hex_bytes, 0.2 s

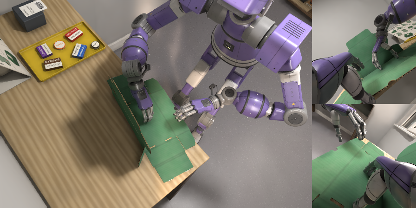R 95 1185 636, 0 100 -2, 53 -2 -85, 84, tips 16 -3 124, 21 96 126, 4 95 125, -13 97 122. L 266 1158 604, -63 72 -30, 65 70 31, 83, tips 15 2 124, 21 -96 125, 4 -96 125, -13 -97 122. Base. Camera 1201, 11 87 49, 99 -13 0

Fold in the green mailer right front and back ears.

80080080080080080020B8008008008008008008008008008008008007FC8248EB81580580D21E800800800800800800800800800800800800800800800
